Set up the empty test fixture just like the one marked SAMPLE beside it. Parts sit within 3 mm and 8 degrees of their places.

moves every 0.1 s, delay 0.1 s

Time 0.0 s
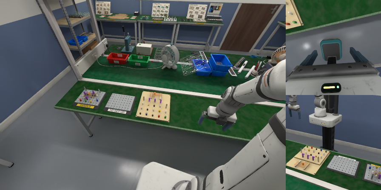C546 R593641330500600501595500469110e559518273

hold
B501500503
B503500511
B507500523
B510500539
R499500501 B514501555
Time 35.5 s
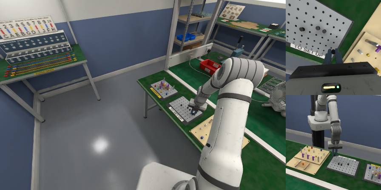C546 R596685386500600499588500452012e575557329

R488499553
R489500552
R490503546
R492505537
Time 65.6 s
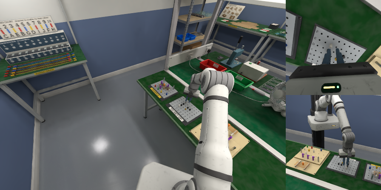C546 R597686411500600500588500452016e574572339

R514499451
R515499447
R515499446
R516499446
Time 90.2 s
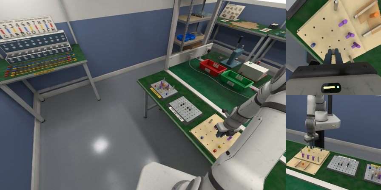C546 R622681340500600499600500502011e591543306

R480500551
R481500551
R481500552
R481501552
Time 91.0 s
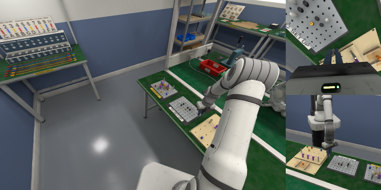C546 R606683382500600499600500502011e580557327

R489514530
R494513517
R497510508
R499507501
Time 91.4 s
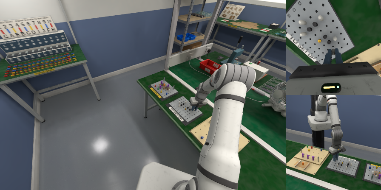C546 R602689392500600500600500502011e579564332

R500503500
hold
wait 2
R501501500
R501502500
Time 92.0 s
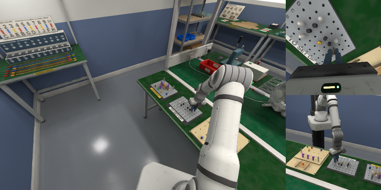C546 R602690393500600500600500502011e579564333

R501504500
R500505500
R500506500
R500506500
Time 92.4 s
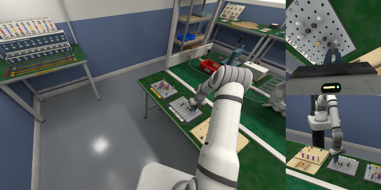C546 R603692393500600500600500502011e579566334

R500506500
R500505500
R500503500
hold
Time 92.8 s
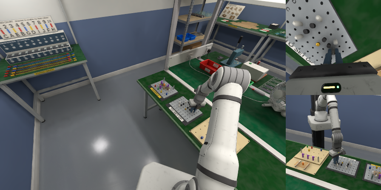C546 R603694393500600500600500502011e579567334

hold
R500501500500500500510
R500501500500500500505
hold
hold
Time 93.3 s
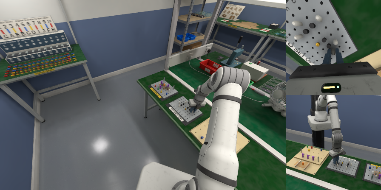C546 R603694393500600500600500502016e579567334

hold
hold
R500497500
R500493499
R500488499
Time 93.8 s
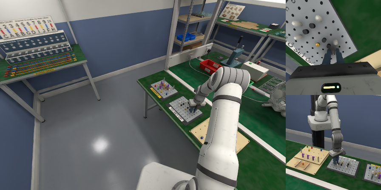C546 R603694393500600500600500502016e579567334

R500485500
R500485500
R500487498
R501491491
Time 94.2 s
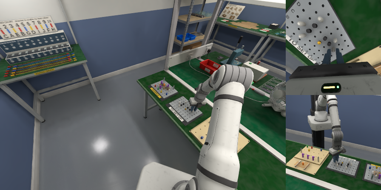C546 R603688393500600500600500502016e578563332

R503495482
R506499469
R507499458500500500507
R509500448
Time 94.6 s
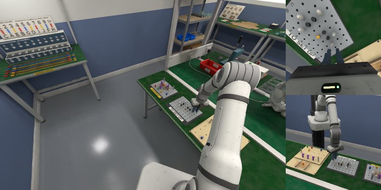C546 R604687384500600500600500502016e580557327

R509499445
R510499443
R509499444
R509500444
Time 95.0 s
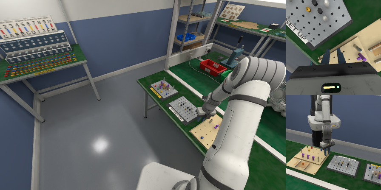C546 R608686362500600501600500501023e584548317

R509500444
R510500443
R510499444
R509499445
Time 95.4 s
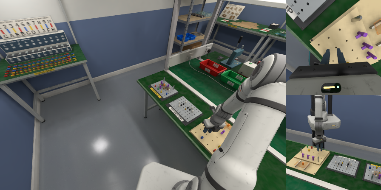C546 R612687339500600500600500501023e590543307

R509500448
R507502456
R505504467
R503505481
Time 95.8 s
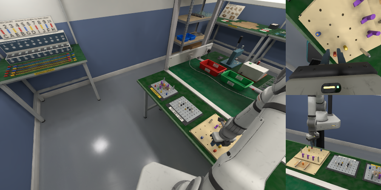C546 R615687320500600500600500501023e595540299

R502505492
R501504498
hold
R500501500
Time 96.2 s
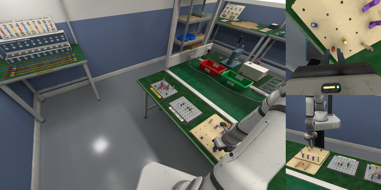C546 R616689316500600500600500501023e596541299

hold
hold
hold
R500502500
R499506500
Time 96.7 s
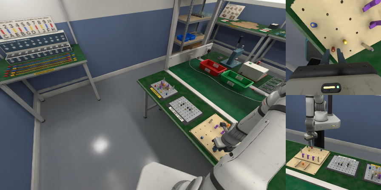C546 R616689316500600500600500501023e597541299

R499509500
R500510500
R501508500
R500506500
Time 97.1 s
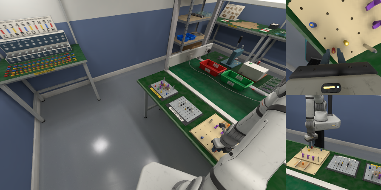C546 R616692316500600500600500501023e598543301

R500503500
hold
hold
R500500499500500500483
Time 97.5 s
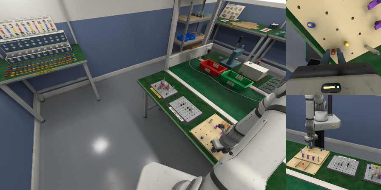C546 R616694316500600500600500501023e599545302

hold
hold
hold
hold
hold
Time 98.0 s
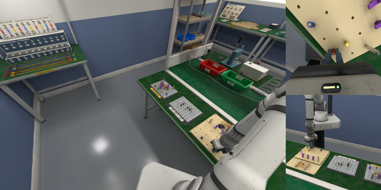C546 R616694316500600500600500501013e599545301

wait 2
R500497500
R500493500
R499488501
R499484502
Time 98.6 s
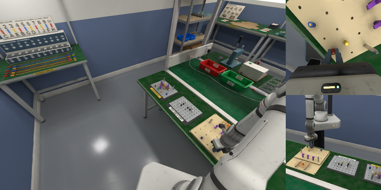C546 R616691316500600500600500501013e598543300

R496482508
R492481516
R486484529
R481488540
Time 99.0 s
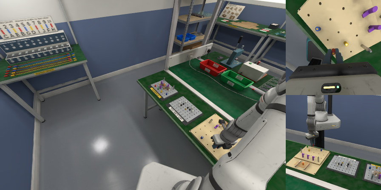C546 R613684323500600500600500501013e591538300

R476494547
R475497551
R474499552
R474500553
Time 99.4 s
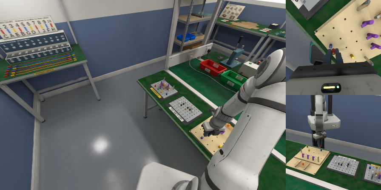C546 R603683342500600499600500501013e582540309

R474500552
R474500552
R474500552
R474500552
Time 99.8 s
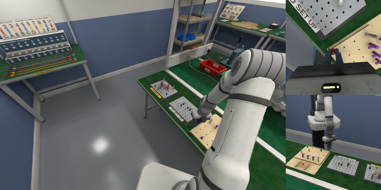C546 R592683363500600499600500501013e574545319

R475500553
R475500553
R474501552
R474502552
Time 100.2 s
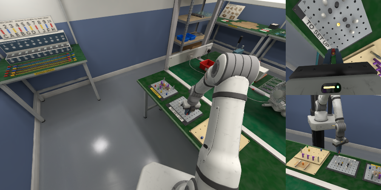C546 R582683385500600500600500501013e567552328

R474504551
R476507549
R480511540
R485512530
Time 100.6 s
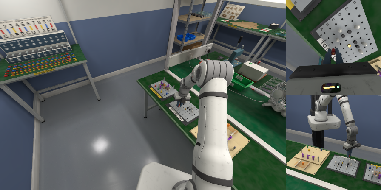C546 R573685402500600499600500502013e562560335

R492511517
R497509508
R499506502
R500504500
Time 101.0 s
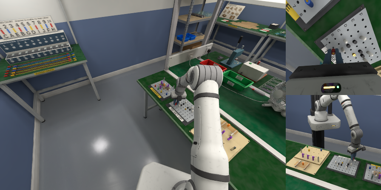C546 R570689409499600500600501502013e560569340

hold
hold
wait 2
R500500500
R500501500
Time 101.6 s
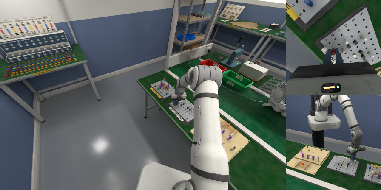C546 R570690409499600500600501502013e560569340

R500503500
R500505500
R500505500
R500505500
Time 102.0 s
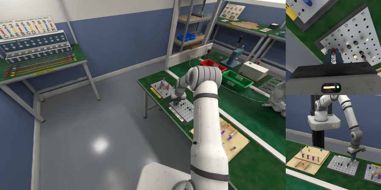C546 R570692409499600500600501502013e560570341

R500505500
R500506500
R500505500
hold
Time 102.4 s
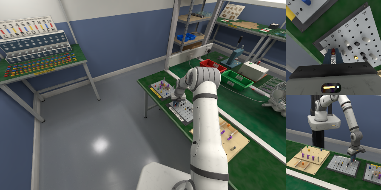C546 R570694409499600500600501502013e560572342

hold
R500500499500500499510
R500500499500500499505
hold
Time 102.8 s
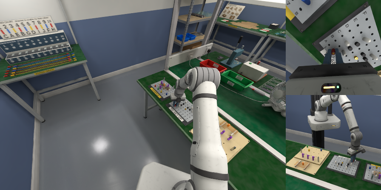C546 R570694409500600500600500501015e560571341

R500500500
hold
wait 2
R500497500
R500494500
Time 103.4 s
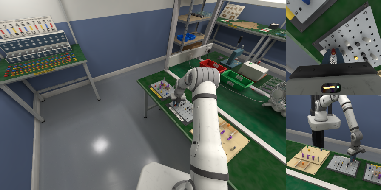C546 R570694409500600500600500502018e560571341

R500488500
R500485499
R501483497
R503484493
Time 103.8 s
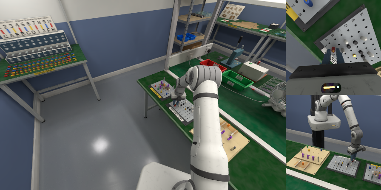C546 R570688408500600500600500502018e560568340

R509488484
R514492473
R520497461
R522499454500500501505
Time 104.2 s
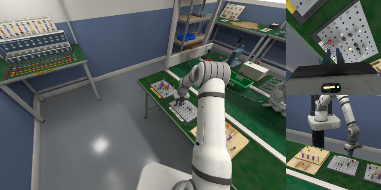C546 R575685399500600500600500502018e562560334

R525500451
R525499450
R525499450
R525499450
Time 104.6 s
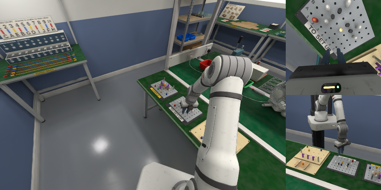C546 R585685379500600501600500502023e569551326

R525500450
R525500450
R525500450
R525500450
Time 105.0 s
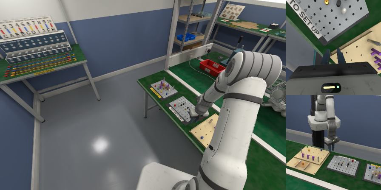C546 R595685359500600501600500502023e577545317

R525500450
R525499450
R525500450
R525500450
